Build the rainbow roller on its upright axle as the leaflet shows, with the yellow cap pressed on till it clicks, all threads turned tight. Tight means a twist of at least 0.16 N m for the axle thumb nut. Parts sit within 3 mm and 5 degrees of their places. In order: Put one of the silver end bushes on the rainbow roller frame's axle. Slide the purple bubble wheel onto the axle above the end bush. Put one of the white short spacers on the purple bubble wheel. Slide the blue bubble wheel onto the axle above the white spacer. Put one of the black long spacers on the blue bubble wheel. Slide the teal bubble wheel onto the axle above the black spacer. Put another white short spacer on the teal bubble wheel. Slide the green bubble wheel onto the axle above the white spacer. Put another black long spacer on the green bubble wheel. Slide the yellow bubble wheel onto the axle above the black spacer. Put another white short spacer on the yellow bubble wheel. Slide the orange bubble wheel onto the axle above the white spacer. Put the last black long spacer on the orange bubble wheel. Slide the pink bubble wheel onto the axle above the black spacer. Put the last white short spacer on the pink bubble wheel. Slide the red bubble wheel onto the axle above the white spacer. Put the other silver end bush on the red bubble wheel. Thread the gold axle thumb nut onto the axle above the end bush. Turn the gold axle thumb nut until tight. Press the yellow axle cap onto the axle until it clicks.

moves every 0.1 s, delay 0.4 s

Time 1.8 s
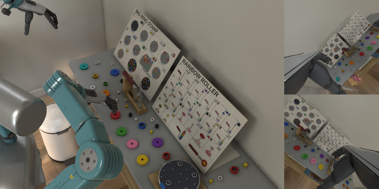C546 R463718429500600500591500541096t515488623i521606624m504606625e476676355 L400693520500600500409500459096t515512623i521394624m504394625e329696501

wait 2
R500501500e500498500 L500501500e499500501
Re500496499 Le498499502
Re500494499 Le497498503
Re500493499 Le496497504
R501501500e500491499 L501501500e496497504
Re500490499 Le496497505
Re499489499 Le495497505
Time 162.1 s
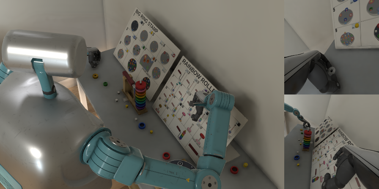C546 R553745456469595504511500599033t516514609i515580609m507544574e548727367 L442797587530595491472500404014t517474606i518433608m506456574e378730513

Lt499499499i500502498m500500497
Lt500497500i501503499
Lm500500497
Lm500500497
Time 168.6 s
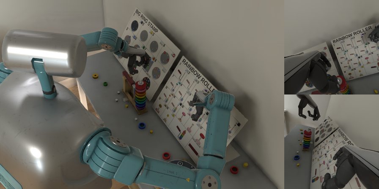C546 R553745456469595504511500599033t516514609i515580609m507544574e548727367 L502733502521595478428500431020t516477607i517429608m506456574e410718517

Lt501505508i500492510m499499511
Lt503518516i502479516m499486534
Lt499528516i503471514m499463547
Lt500529509i505477507m501442539
Lt498519501i503487500m501456519
Lt498509499i505495499m501472503
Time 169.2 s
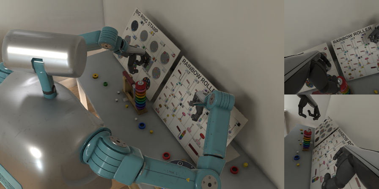C546 R553745456469595504511500599033t516514609i515580609m507544574e548727367 L502732502521595478428500431021t517478609i516427611m506457577e410718517

Lm501487499
hold
hold
L493505507501502500500t500493502i500506501m500508500
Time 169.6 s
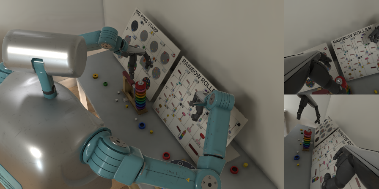C546 R553745456469595504511500599033t516514609i515580609m507544574e548727367 L502732502521595478428500431092t517509624i521397625m506406626e410718517

L485511514502503501500t500488502i500512501m500512500
L476518523503505502500t500486501i500511500m500512500
L470524529504507502500t500490500m500512500
L466526531504508502500t500492499i500506499m500512500
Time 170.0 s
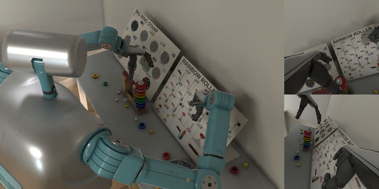C546 R553745456469595504511500599033t516514609i515580609m507544574e548727367 L502732502521595478428500431096t515512623i524395625m507394625e409718517

L465526531504509502500t500491500i500511500m500512500
L466526532504509503500t500488500i500512500m500512500
L466526532504508503500t500488500i500512500m500512500e462496498
L466526532504508503500t500490500i500512500m500507500e465494497
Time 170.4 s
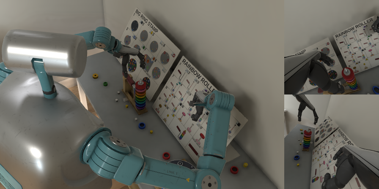C546 R553745457469595504511500599033t516514609i515580609m507544574e548727367 L490741513517597481422501437073t515497625i524408625m507409625e392721519

L465527532504508502500t500492500i500505500m500505500
L465527531504508502500t500498500i500505500m500503500
L466526531505508503500t500497500
L466526532505508503500t500498499i500503499
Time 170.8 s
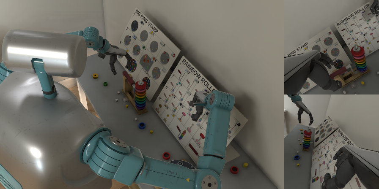C546 R553745456469595504511500599033t516514609i515580609m507544574e548727367 L477751526512598485415502447050t515486625i524420625m506423625e379720518

L465527532504508503500t500494499i500504499m500503499
L465527532504508503500t500499500i500501500m500501500
L467527531505508502500i500499500
L473529525505507502500m500499500
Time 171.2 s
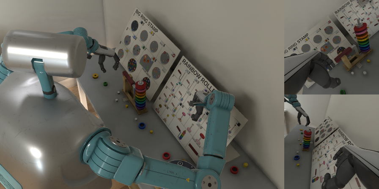C546 R553745456469595504511500599033t516514609i515580609m507544574e548727367 L462763540507599490409502458037t515480625i524428626m506428625e367719516

L480531518504506502500i500499500m500499500
L489526510502504502500
L496518504501502501500
L500509500
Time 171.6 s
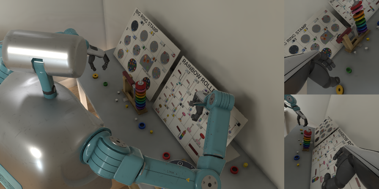C546 R553745456469595504511500599033t516514609i515580609m507544574e548727367 L446776555502600497405501470033t515477624i524430625m506429625e361719514

hold
hold
hold
hold
